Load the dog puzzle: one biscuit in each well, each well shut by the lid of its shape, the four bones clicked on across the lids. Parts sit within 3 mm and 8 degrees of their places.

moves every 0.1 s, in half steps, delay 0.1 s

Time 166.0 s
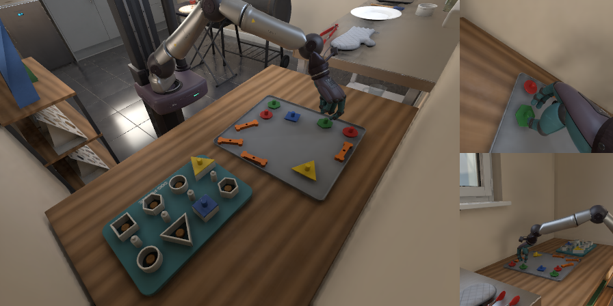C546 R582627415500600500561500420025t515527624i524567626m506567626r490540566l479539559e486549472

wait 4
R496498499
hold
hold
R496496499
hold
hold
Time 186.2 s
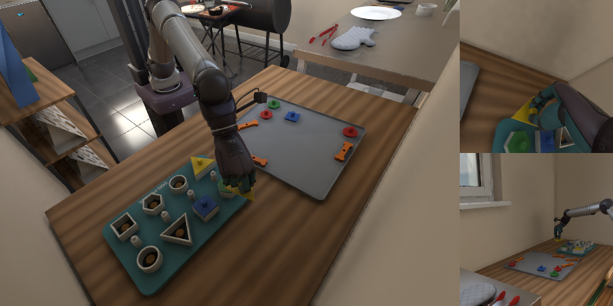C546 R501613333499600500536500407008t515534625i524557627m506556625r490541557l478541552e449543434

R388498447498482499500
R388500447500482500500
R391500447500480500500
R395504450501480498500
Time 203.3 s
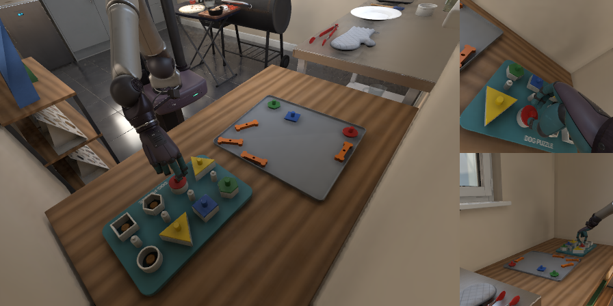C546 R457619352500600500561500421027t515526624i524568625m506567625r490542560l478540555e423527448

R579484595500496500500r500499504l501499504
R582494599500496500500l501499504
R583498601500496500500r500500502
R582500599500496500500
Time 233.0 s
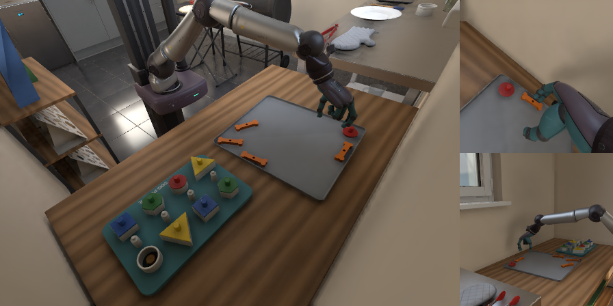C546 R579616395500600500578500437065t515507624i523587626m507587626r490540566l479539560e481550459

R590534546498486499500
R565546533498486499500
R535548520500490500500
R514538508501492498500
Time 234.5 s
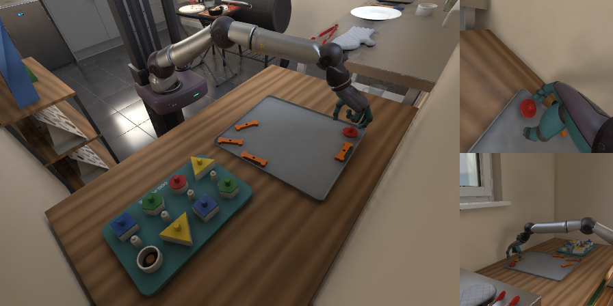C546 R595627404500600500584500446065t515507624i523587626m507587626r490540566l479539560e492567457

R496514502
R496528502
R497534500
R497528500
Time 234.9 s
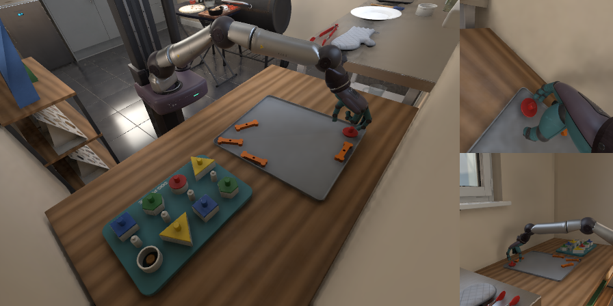C546 R595630404500600500584500446065t515507624i523587626m507587626r490540566l479539560e492567457

R497516500
hold
hold
hold
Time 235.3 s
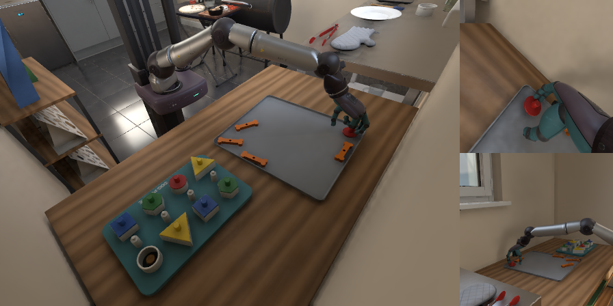C546 R595634404500600500584500446065t515507624i523587626m507587626r490540566l479539560e493568457

Rt500505500i500496500m500495500
hold
Rm500495500
Rt500504500i500496500m500495500
Rt500504500i500496500m500495500
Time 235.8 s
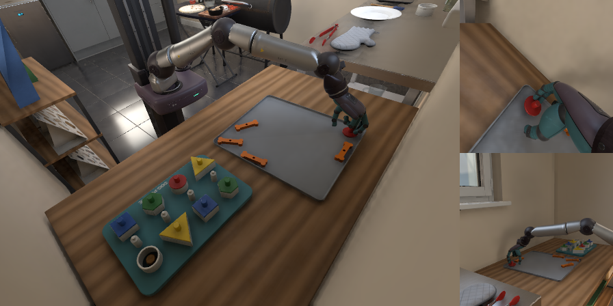C546 R595634404500600500584500446057t515511624i523583626m507582626r490540566l479539560e493568457

Rt500504500i500496500m500495500
Rt500504500i500495500m500494500
Rt500504500i500495500m500494500
Rt500504500i500494500m500494500
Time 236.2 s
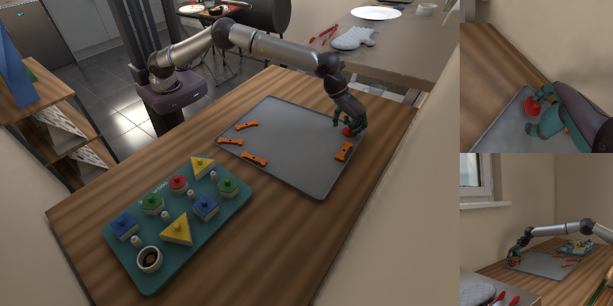C546 R595634404500600500584500446047t515515624i523578626m507576626r490540566l479539560e493568457

Rt500504500i500494500m500494500
Rt500504500i500494500m500494500
Rt500504500i500494500m500494500
Rt500505500i500493500m500494500
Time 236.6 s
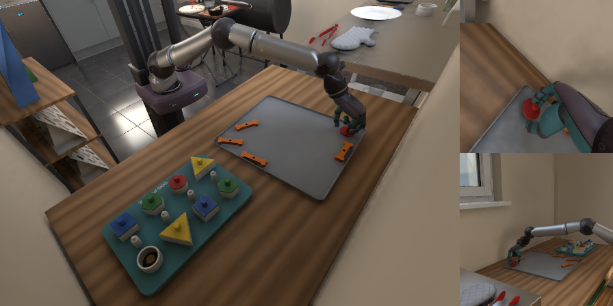C546 R595634404500600500584500446035t515520625i523571626m507568626r490540566l479539560e493568457

Rt500505500i500493500m500494500
Rt499505500i500493500m500494500
Rt499505500i500493500m500494500
Rt500505500i500493500m500494500
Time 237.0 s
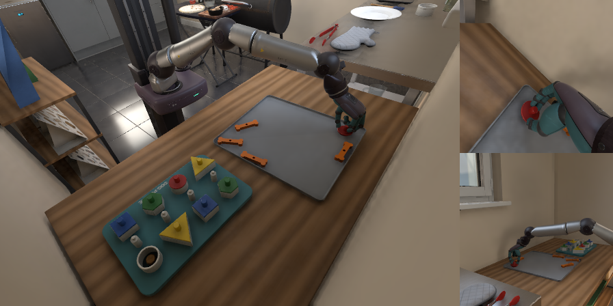C546 R595634404500600500584500446022t515525625i524563626m507561626r490540566l479539560e493568457

Rt500505500i500493500m500494500
Rt500506500i500493500m500494500
Rt500501499i500495499m500497499
Rt500506498i499496498l500500499
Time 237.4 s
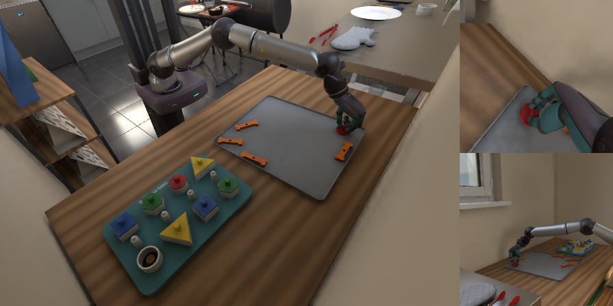C546 R595634404500600500584500446011t515530625i524556627m507555626r490540566l479539560e493568457

Rt501511497i499496497m499496497r500500497l500500497
Rt502514496i499495497m499496497l501500497
Rr500500497
R496494499i498493498m500495498r500500497l501501497
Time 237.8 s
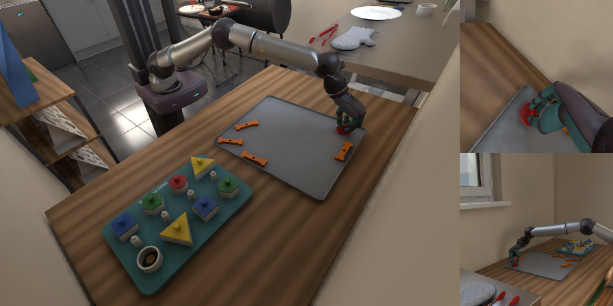C546 R595634404500600500584500446009t515531624i524555626m506554625r490540564l478539558e493568457

R496476499t501511497i498492498
R492454497r500500497
R478426487500502500500r500500497l500500498
R458410473500506500500
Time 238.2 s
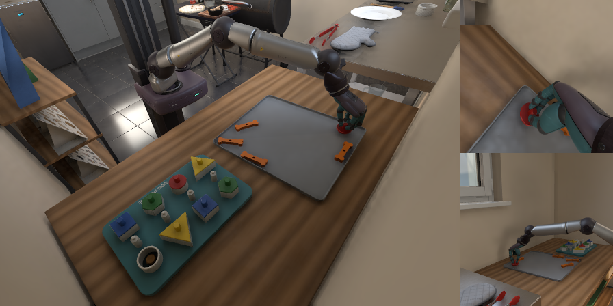C546 R595632403500600501584500446007t515532624i525555626m506554625r490540561l479540555e492567457

R432416454500510500500i497492497r500501497l500500498
R412432440500514500500
R397456432500516500500
R390472427500518500500r499501499l500501499
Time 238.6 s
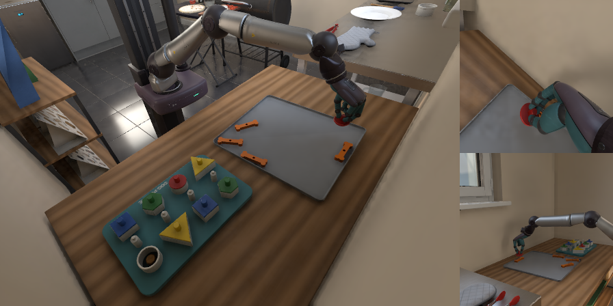C546 R585616396500600500581500441007t515532624i524555626m506553625r490540557l479540552e485557456

R387486425500518500500
R386494422499518502500
R386498422499518502500r500502499l500501499
R386498422500518500500
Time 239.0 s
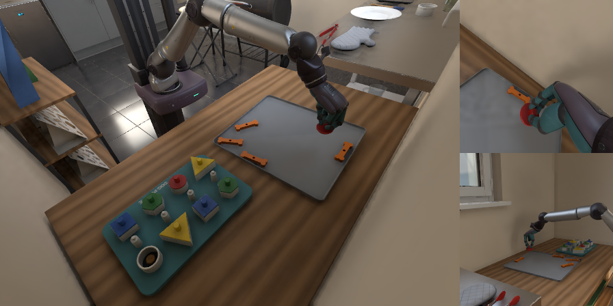C546 R565613382500600500574500433008t515532624i524555626m506553625r490541557l478541552e475546454

R387498425500518500500
R387498425500516500500
R387498425500516500500
R385498423500518500500
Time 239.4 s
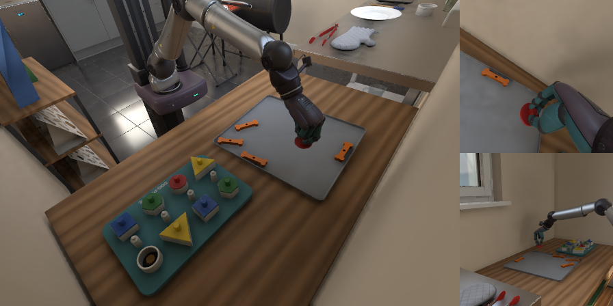C546 R546613368500600500566500425008t515532624i524555626m506553625r490543556l478542551e467541451

R385496423500518500500
R386498422499518502500
R388498423499518502500
R388500423500518500500
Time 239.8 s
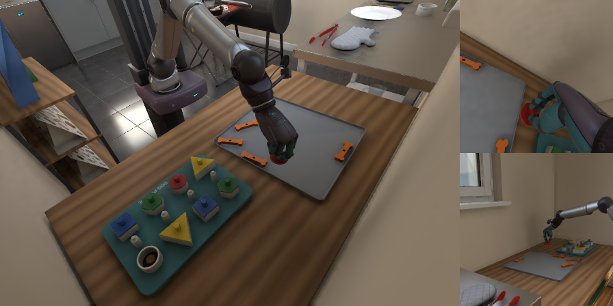C546 R528613356500600500559500419008t515532624i524555626m506553625r490543556l478542551e459539446

R387498425500516500500
R385498423500516500500
R387498425500518500500e472514463
R388500423500518500500e476518461
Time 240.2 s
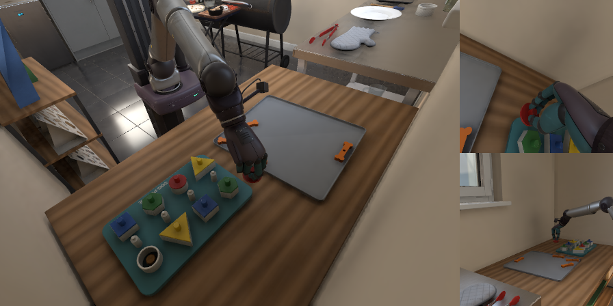C546 R506613340500600500548500413008t515532624i524555626m506553625r490543556l478542551e453540440

R388500423500518500500
R386498422499518502500
R387498425500518500500
R387498425498518499500
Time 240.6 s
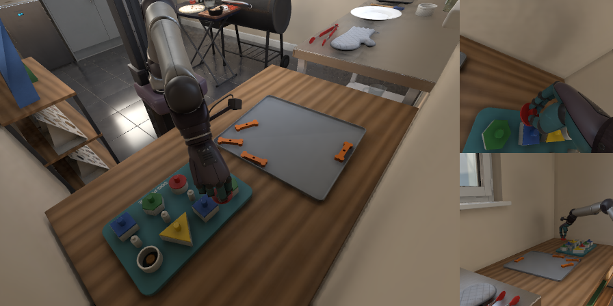C546 R486613325500600500538500408008t515532624i524555626m506553625r490543556l478542551e448543433

R387498425498516499500
R388498426497516500500
R388498426499518502500
R391500425500518500500
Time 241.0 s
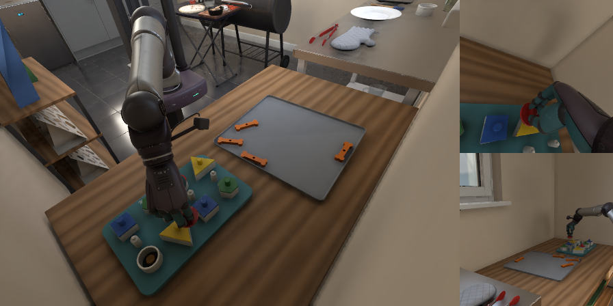C546 R466613311500600500528500404008t515532624i524555626m506553625r490543556l478542551e441550424

R403508433500518500500
R419516448500516500500
R447522467500514500500
R473524483497512500500i498491496m500496498
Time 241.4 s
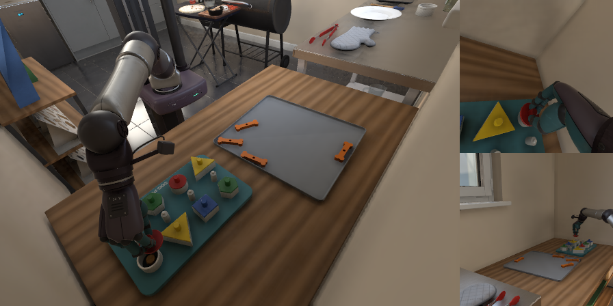C546 R448614299500600500518500402008t515532624i524555626m506553625r490543556l478542551e434562414

R489522495
R497516500
R499510502
R500506503500500500500
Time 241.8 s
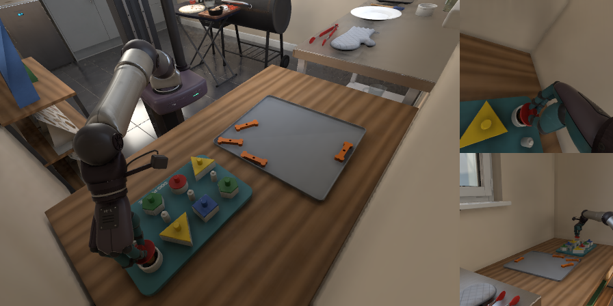C546 R444618296500600500513500401008t515532624i524555626m507553625r490543556l478542551e433565412

hold
R500500503
hold
hold
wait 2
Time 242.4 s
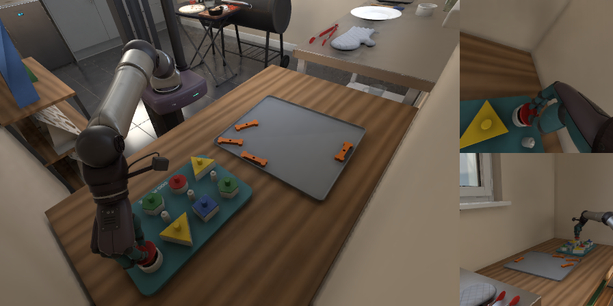C546 R444620296500600500512500401008t515531624i524555626m507553625r490543556l478542551e433565412

R501498506
hold
R502498504
hold
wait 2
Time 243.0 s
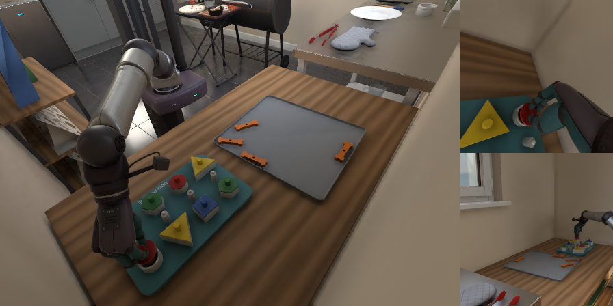C546 R445620296500600500512500401008t515531624i524555626m507553625r490543556l478542551e433565412

hold
R499502502
R500506500
R498510499
R498512499
R500512500
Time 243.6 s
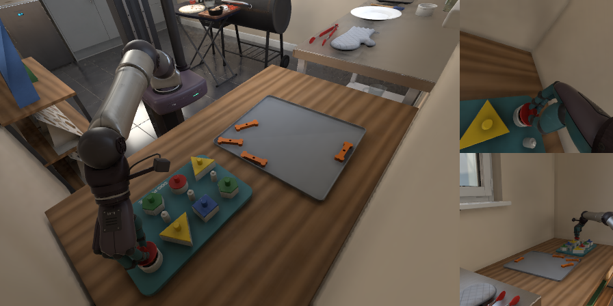C546 R445621296500600500512500401008t515531624i524555626m507553625r490543556l478542551e433565412

R500512503
R500512503
R500510503
R499510502
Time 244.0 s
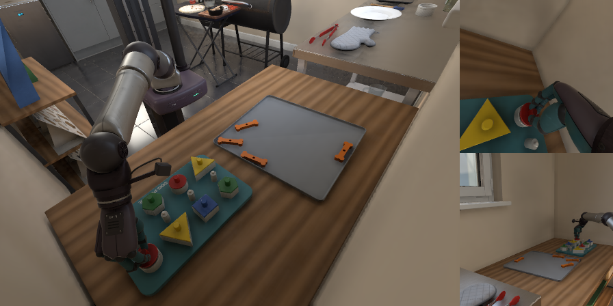C546 R445624296500600500512500401008t515531624i524555626m507553625r490543556l478542551e433566411

R499510502
hold
R500502503
hold
